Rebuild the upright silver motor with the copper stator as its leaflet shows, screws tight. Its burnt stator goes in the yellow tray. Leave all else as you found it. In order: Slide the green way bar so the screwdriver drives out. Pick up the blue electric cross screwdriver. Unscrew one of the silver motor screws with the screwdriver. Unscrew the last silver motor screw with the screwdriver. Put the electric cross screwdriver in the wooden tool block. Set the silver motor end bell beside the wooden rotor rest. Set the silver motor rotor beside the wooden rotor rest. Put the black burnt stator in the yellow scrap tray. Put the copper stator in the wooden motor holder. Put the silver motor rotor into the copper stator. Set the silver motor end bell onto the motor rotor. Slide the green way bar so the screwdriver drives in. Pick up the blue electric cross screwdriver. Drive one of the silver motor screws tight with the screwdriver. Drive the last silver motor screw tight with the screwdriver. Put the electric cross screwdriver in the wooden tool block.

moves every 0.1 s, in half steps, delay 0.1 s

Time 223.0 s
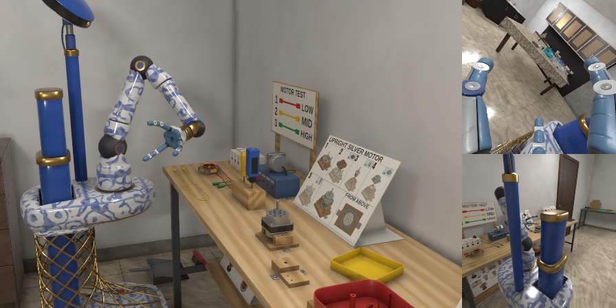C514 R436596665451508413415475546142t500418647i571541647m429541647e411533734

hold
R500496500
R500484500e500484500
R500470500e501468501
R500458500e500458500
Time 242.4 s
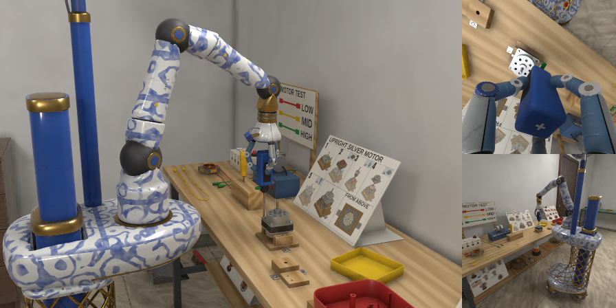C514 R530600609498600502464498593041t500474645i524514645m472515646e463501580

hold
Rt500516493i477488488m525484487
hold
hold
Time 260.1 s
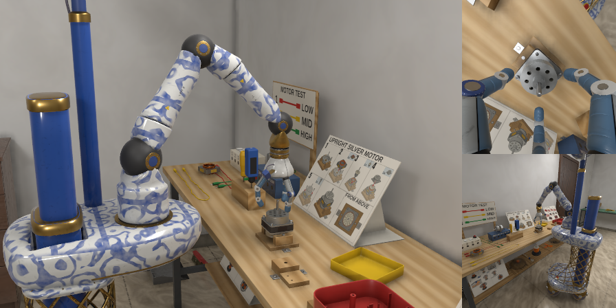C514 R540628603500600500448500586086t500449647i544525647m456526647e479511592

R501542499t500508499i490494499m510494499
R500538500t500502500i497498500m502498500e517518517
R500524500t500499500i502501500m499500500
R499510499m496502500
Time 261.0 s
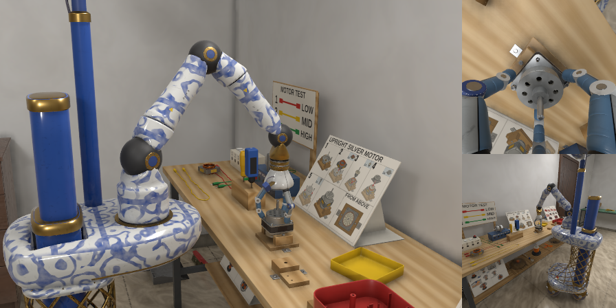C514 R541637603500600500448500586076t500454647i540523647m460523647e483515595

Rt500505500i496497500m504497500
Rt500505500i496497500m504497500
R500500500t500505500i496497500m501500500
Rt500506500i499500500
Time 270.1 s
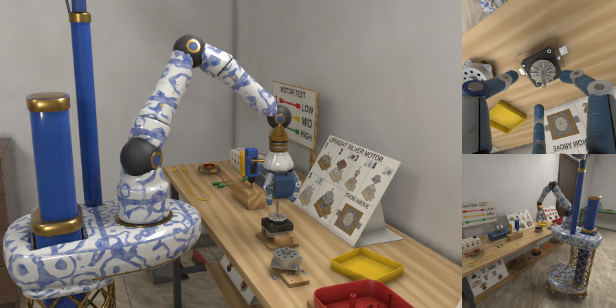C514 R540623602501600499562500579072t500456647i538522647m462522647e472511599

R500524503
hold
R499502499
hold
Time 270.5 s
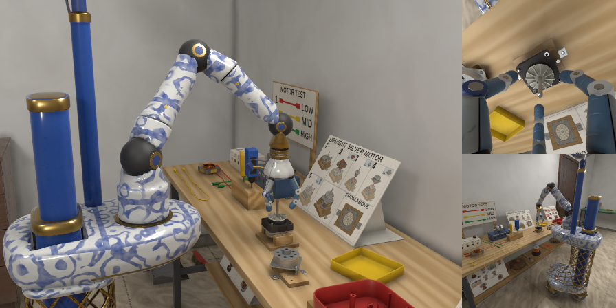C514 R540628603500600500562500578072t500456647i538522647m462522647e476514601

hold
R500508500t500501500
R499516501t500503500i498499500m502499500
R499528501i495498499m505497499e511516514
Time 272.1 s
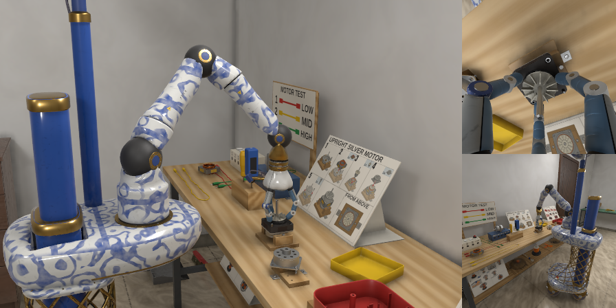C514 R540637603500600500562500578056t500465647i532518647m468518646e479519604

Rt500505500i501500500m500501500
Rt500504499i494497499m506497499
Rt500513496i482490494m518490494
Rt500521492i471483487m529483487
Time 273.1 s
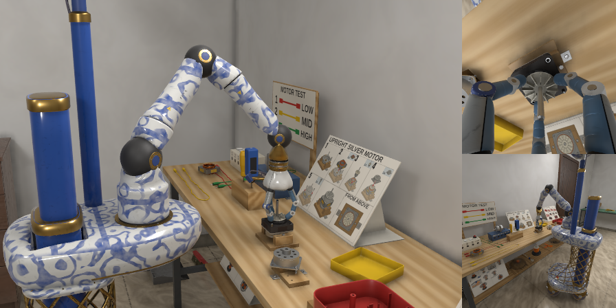C514 R540637603500600500562500578051t500469646i530517646m470517646e479519604

R500490500
R500480500
R499468499
R499454499
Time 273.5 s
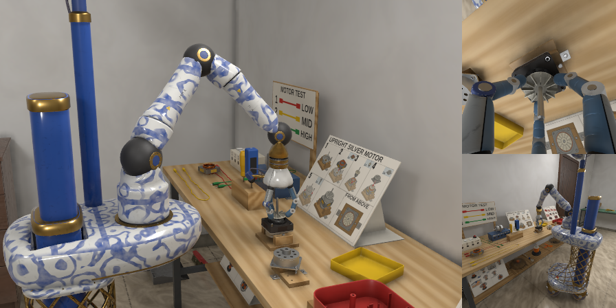C514 R540633603500600500562500578051t500469646i530517646m470517646e478517603

R500440500
R500432497500502500500
R500442472501510501500e479478479
R501458443500520503500
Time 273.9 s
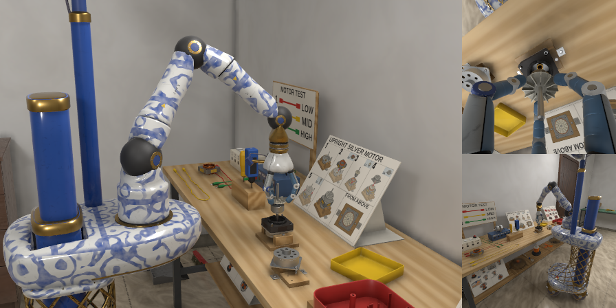C514 R540621602501600500563499577050t500469646i530517646m470517646e473512599

R504478421499528501500
R504492407500534500500
R504498401501534501500t500521491i469485485m531484485
R504498401501534501500
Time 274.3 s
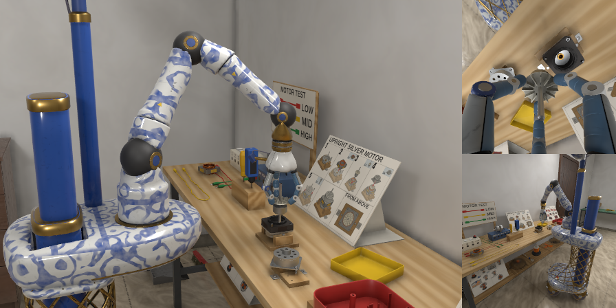C514 R540618584500600501579500561050t500469646i530517646m470517646e473509593

R503498402500536500500e523502480
R503498405499534501500
R504498415499530501500
R504498429500524500500
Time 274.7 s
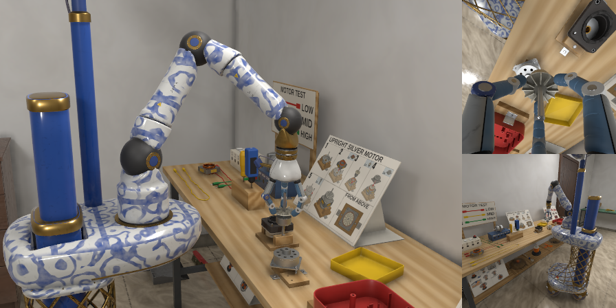C514 R541618560499600502593500536050t500469646i529518646m470517646e479509587

R502502453499516499500
R500506475497510500500
hold
hold
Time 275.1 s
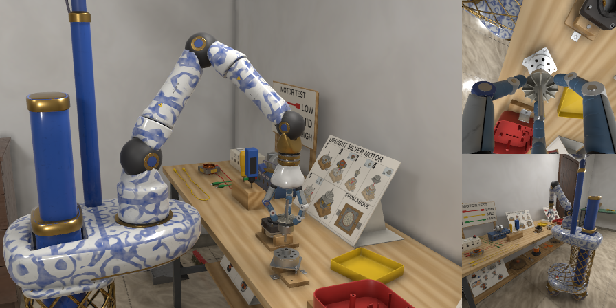C514 R541619553499600501596500528050t500469646i529518646m470517646e482510585

hold
R503508500501500499500
R503520500
R503524500501500499500
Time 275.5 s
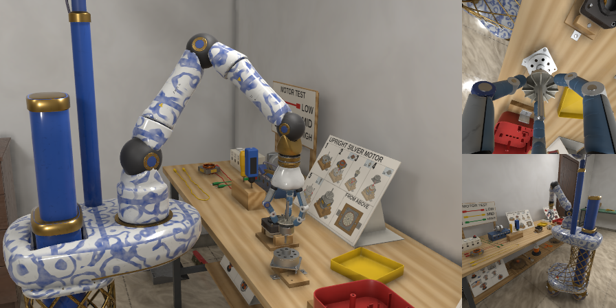C514 R542620553500600502596500528050t500469646i529518646m470517646e483510585

R501524501
R501528501
R500532500t500521492m531485485
R500528500
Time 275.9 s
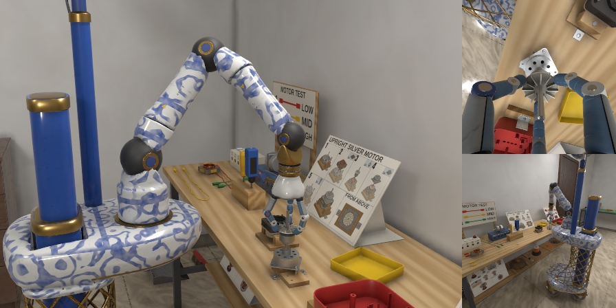C514 R542627553500600502596499528050t500469646i529518646m470517646e487513585

R500522500
R500512500
hold
hold
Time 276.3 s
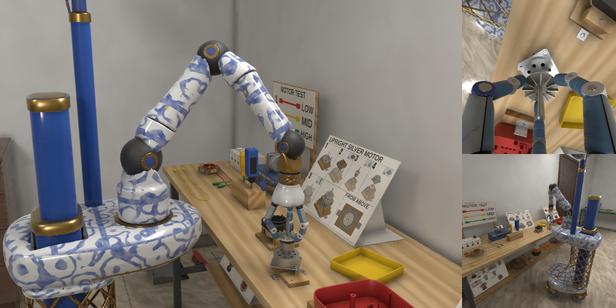C514 R542631553500600502596499528050t500469646i530518646m470518646e490515585

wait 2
R500500500t500511496i483492494m517492494
Rt500499500i499500500m501500500e501504504
R500500500i501500500m499500500
Rt500499500i501501500m499501500
Rt500499500i501501500m499501500
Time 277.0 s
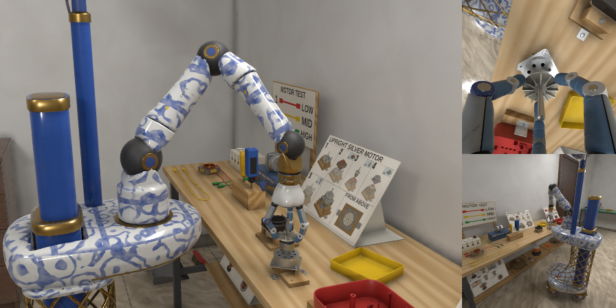C514 R542632553500600502596499528055t500467646i532519647m468519647e490515586

Rt500498500i501501500m498501500
Rt500489500i507504500m493504500
Rt500488500i508504500m492504500
R500496500t500491500i506503500m495503500
R500486500m498501500
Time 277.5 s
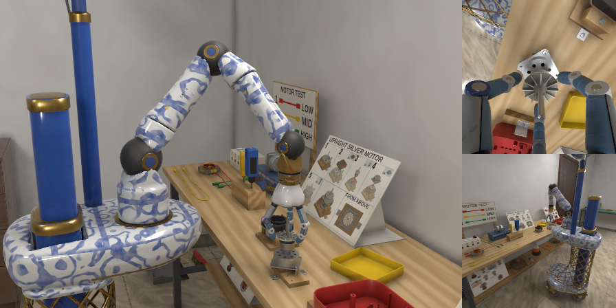C514 R542632553500600502596499528071t500457646i538522647m462522647e490515586

R500470500
R500450500
R498436507501500499500t500495501i504502500m496502500
R497430525501500496500t500490501i509505500m491505500e446468499
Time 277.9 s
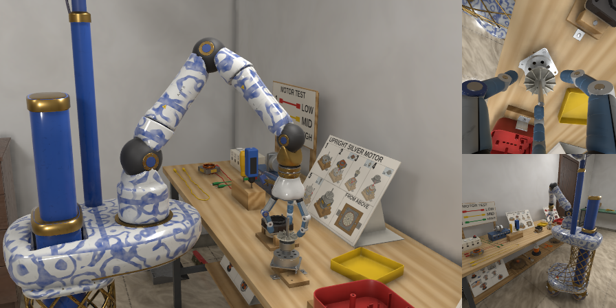C514 R542625553500600502596499528074t500455646i539523647m461523647e486512585

R495438541502498490500t500485500i513507500m487507500e434466501
R494460551503498477500t500485500i513507500m487508500e425462486
R492478555503498469500
R491482556505498468500t500495500
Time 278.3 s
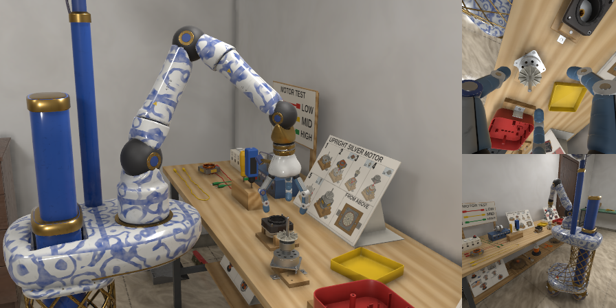C514 R542611563514599504595485529104t500439647i552530647m448530647e467502582

R492484564505498470500
R492490578503496477500m499500500
R493496588499496490500
R498504586496496510500
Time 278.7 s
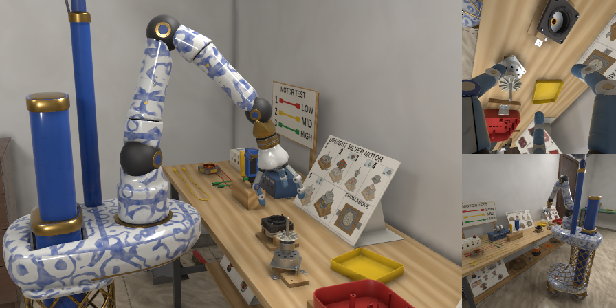C514 R541608577532594507590467530110t500436647i555531647m445532647e457498576

R499512579494496525500e526534589
R501520569494498534500
R501532561494498534500
R501556552494498531500
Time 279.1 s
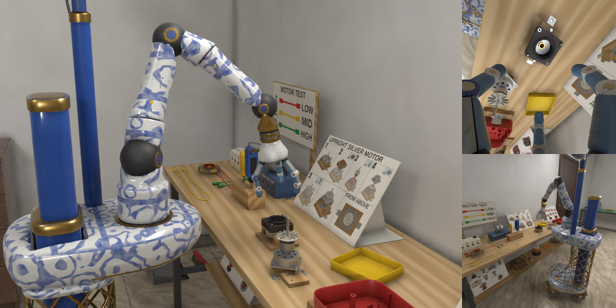C514 R540611595518598503593482533111t500436647i555531647m445532647e460504593

R500572540495498524500
R500576520
R500564506
R499544499503500500500
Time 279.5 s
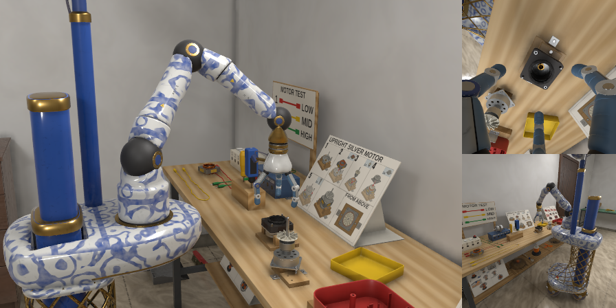C514 R539628603500600499594500535111t500436647i555531647m445532647e473517607

R500524497
R501510499
hold
hold
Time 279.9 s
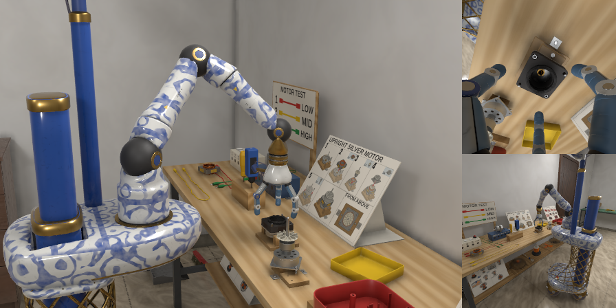C514 R540633603500600500594500535111t500436647i555531647m445532647e475518607

R500508500
R499522501t500502500i499500500m502499500
R500538503t500504500i496498500m504498500e514522517
R500548503t500502500i499500500m501499500
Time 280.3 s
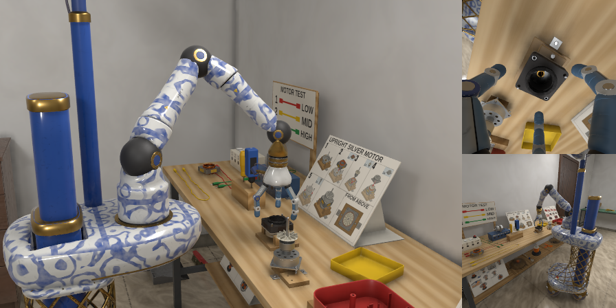C514 R539636604500600500594500535110t500437647i554531647m446531647e477521609

R499542501t500503500i496498500m504498500
R500528500500500500500t500499500i501501500m499500500
R500512500
hold
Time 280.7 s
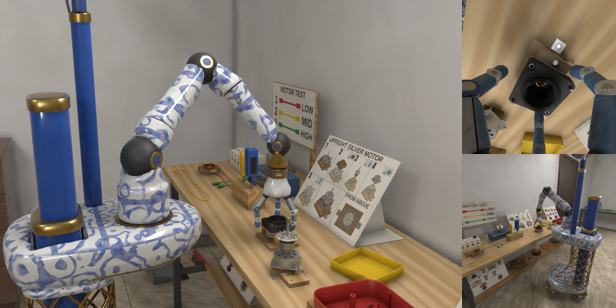C514 R539644604500600500594500535105t500439647i552530647m448530647e480525611

hold
Rt500503500i498499500m502499500
R500500500t500505500i497498500m504498500
Rt500505500
Ri496498500m504498500
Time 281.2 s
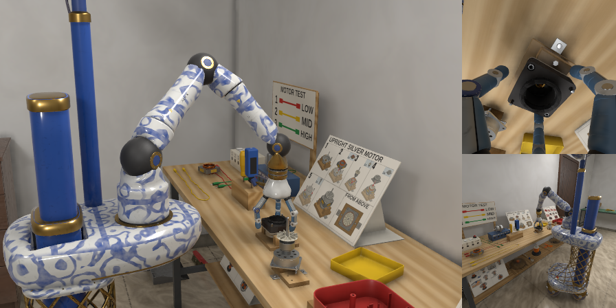C514 R539644604500600500594500535102t500442647i551530647m449529647e480524610

Rt500502500i496498500m504498500
Ri496498500m504498500
Rt500502500i496498500m500501500
Rt500503500i496498500m499501500
Ri496498500
Rt500503500i496497500
Ri496497500
Rt500503500i501500500
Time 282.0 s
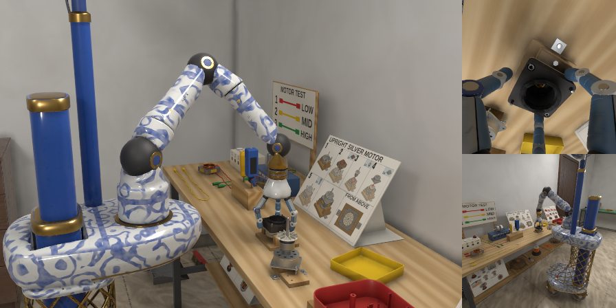C514 R539644604500600500594500535092t500447647i544526647m450529647e480525610

Rt500504500
Rt500504500
Rt500504500
Rt500505500
Rt500505500
Rt500505500
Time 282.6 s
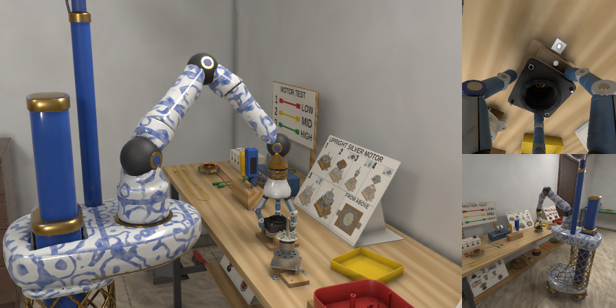C514 R539644604500600500594500535088t500454647i545526647m450529647e480524610

Rt500505500
Rt500505500
Rt500509498i488494499m512493500
Rt500518495i476487495m524486497
Rt500525491i467481490m534481492
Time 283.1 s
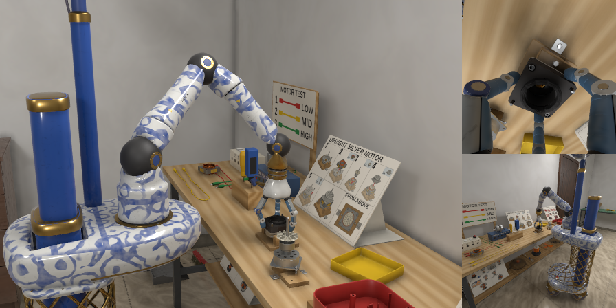C514 R539644604500600500594500535082t500459647i544525647m452528647e480524610

Rt500524492m533482493
Ri469483491m532483493
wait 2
R496498499
R494496497
R494494497
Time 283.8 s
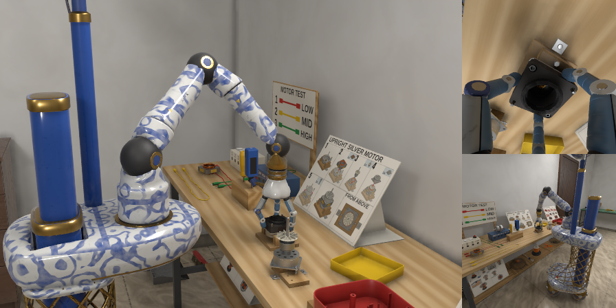C514 R539645604500600500594500535078t500462646i543523646m453526647e480524610

R496490499
R497478500
R500466500t500519494i468485491m533483493
R500458500
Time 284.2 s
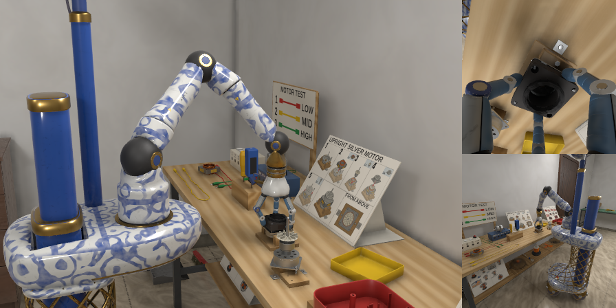C514 R538642604500600500594500535076t500464645i543522646m453526647e479523610

R500456500
R500458500
R499468499i467486490m533485492
hold
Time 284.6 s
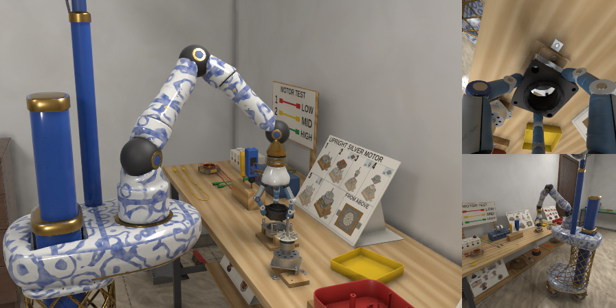C514 R538633604500600500594500535076t500464645i543522646m453525647e474518607

R501494499
hold
Ri467487490m534486492
hold
R506492494500498500500
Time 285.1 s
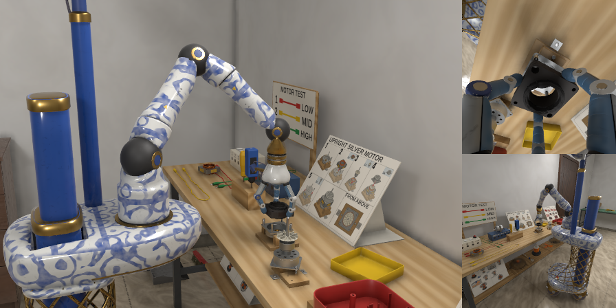C514 R538632603500600500594500535076t500465645i542523646m453526647e474518607

R516490487
R537492472501494499500
R557494458501492499500t500517495i466488490m534487492e543518489
R573496446501490499500
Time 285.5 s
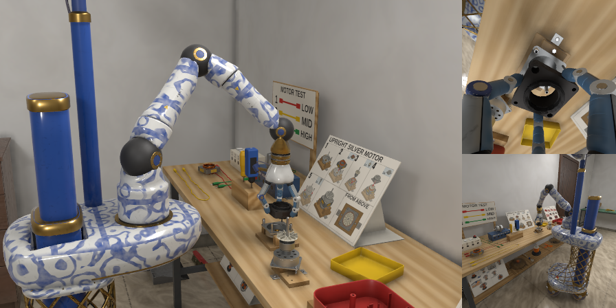C514 R544632599500600500592500538076t500465645i543523646m453526647e480520605

R583496439500488497500
R587496435501488496500
R586496436501488496500
R586494436501488496500
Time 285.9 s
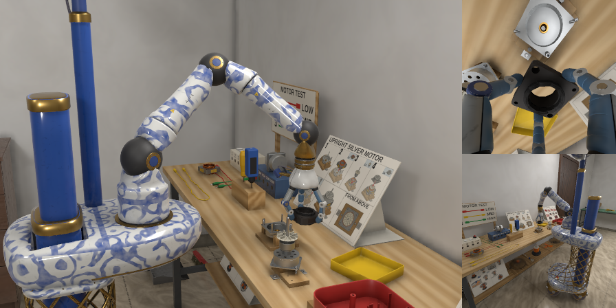C514 R560632587500600501589499545076t500465645i542523646m453526647e491525600

R586494436500488497500t500516495m535487492e564544463
R587496435500490497500e561550460
R587496437501490496500e561550448
R586494436501488496500e560554441
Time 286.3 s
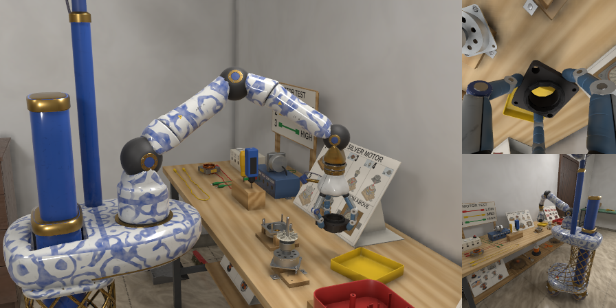C514 R579632573501600501585499553076t500465645i542523646m453526647e506535591

R584496437501488496500t500515496i465488490m536487492
R573510446501490496500
R557522458501492496500
R533524479
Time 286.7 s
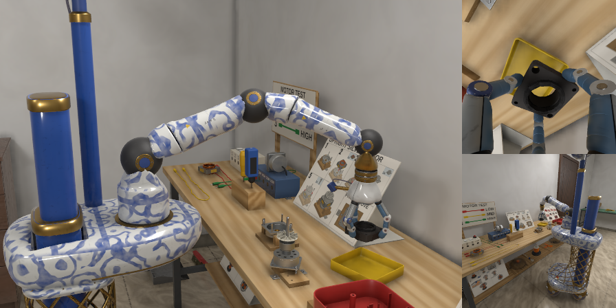C514 R597633559501600502580498560076t500465646i542523646m453526647e519549577

R511520494
R501510501
R500500500500500497500
hold
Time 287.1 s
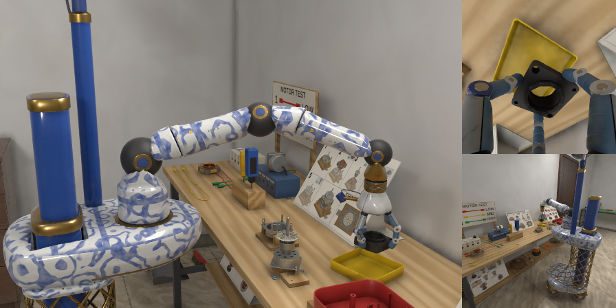C514 R601638556502600502579497561076t500465646i542523646m453526647e522556573

hold
Rt500514495i465489489m536488491
hold
R497500500
R496508499
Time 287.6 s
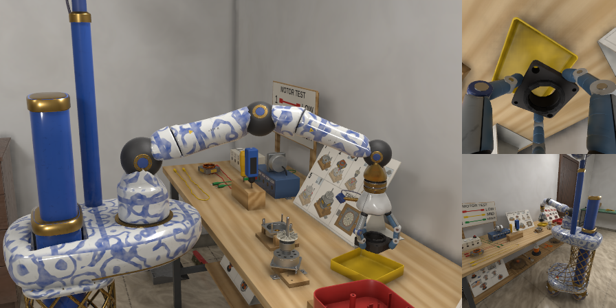C514 R601638556503600502579496561076t500465646i542523646m453527647e522555573

R494520497500498500500
R494538494499498501500t500513496i465490490
R494546494499498501500
R497544497
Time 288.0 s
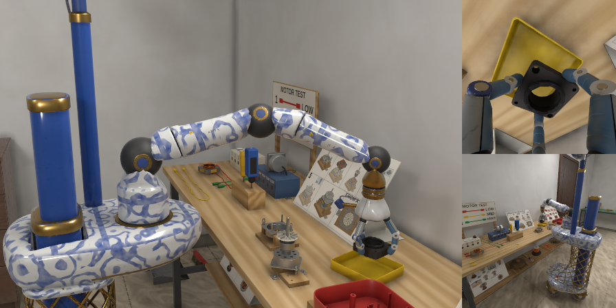C514 R600644555502600502578497562076t500465646i542524646m453527647e522557573

R500532500
R499520501t500512497m536489492
R500508500
hold
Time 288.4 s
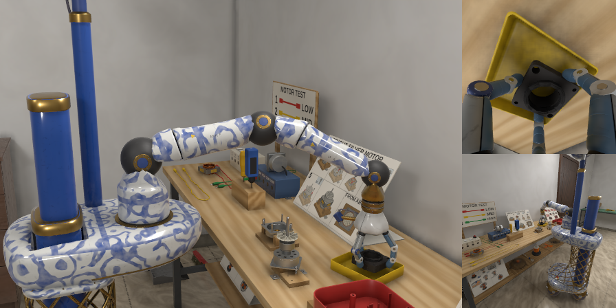C514 R600653555501600502578498563076t500465646i542524646m453527647e524562573

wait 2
Ri464491490
hold
Rt500511496
Ri465491490m536490492
hold
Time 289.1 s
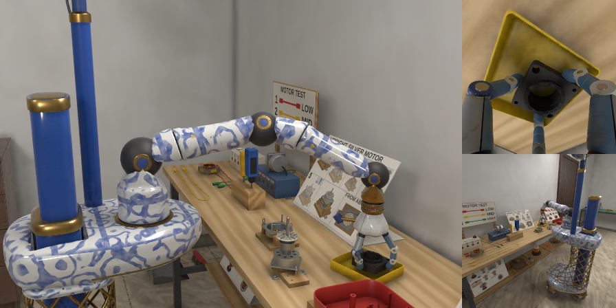C514 R600653555502600502578498563076t500465646i542524646m453527647e524562573

Rt500511497
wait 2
R499498501t500505499i482494497m518493498
R499500501t500500499i500500501m500500501
Rt500499500i501501500m499501500
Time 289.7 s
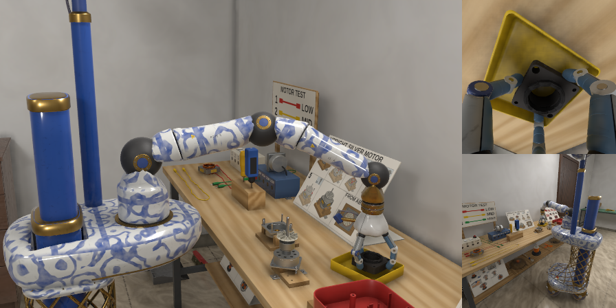C514 R600653555502600502578498563076t500465646i542524646m453527647e524562573

R499496499t500499500i501501500m499501500
Rt500498500i501501500m499501500
Rt500498500i501501500m499502500
Rt500487501i506505500m493505500
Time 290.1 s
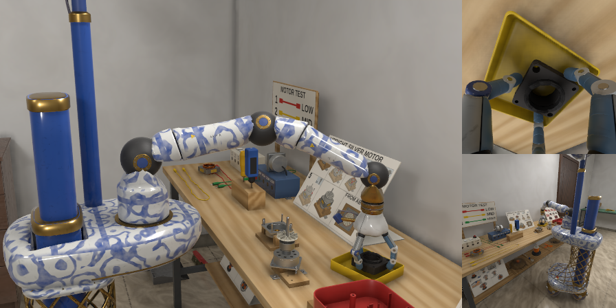C514 R600653555502600502578497563081t500463646i545525647m450528647e524562573

Rt500480501i510507500m490507500
Ri508506500m492505500
Rt500489500i504502500m497502500
R500496500i499499499m501499499
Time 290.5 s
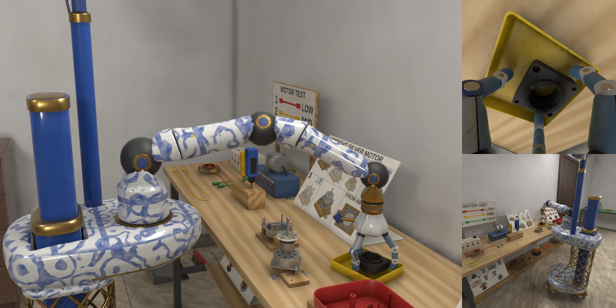C514 R600653555502600502578497563108t500444647i553531647m441534647e524562573

R500486500i497498500m503498500
R500466500m504498500
R497444500m504498500
R494426500m504498500e486458511
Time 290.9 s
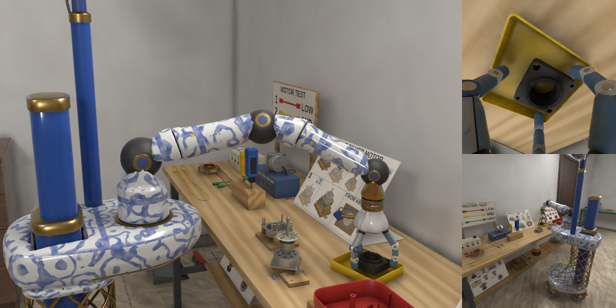C514 R600650555502600502578497563106t500441647i551530647m444532647e523560573

R486410500m504498500e480446514
R479402498e474436511
R475398497e470436510
R466402497499498499500t500496500i504503500m497502500
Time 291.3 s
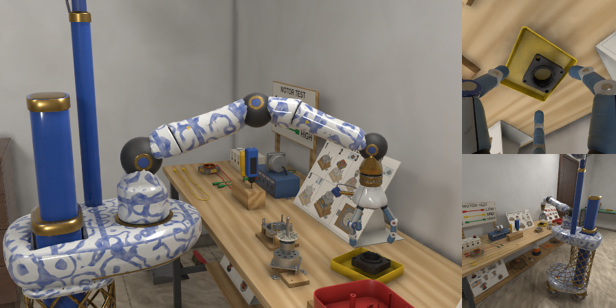C514 R596628555503600502578497563102t500441647i551529647m449530647e517544576

R452410494499496493500
R435422494497494489500
R420434489495492483500
R410444488495490480500
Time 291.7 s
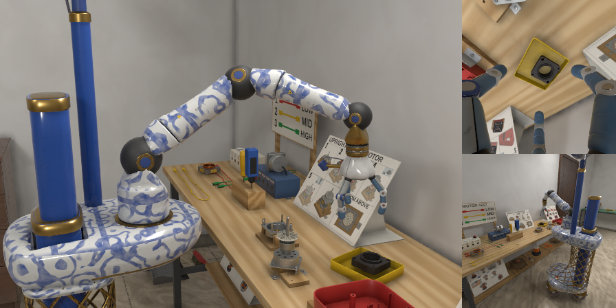C514 R587611554509600501576493565109t500437647i554532647m446532647e506528579

R405452486495488480500
R403456486492488480500
R403458486493488479500e369426469
R407462488495490480500
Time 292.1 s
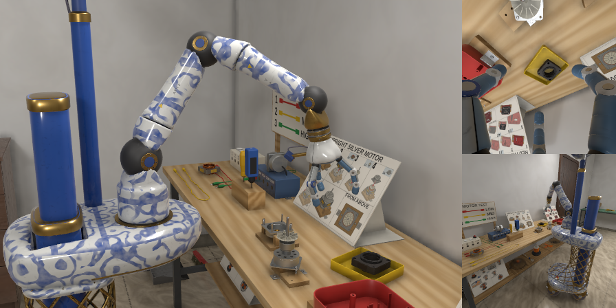C514 R568599551526597497568484571110t500437647i555532647m446532647e480506578

R420468489493492484500
R438476491494492489500
R460484494497494491500
R480492497
